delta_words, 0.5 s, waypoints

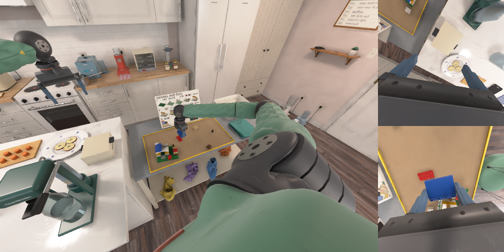R -58 706 665, 0 100 0, 56 0 -83, 63. L -563 313 534, 0 100 0, -71 0 -70, 110. Camera 847, 0 69 73, 100 0 0

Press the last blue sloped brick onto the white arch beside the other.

R left 102 down 10 near 69 cw 17 close 10 L right 0 tipaway 0
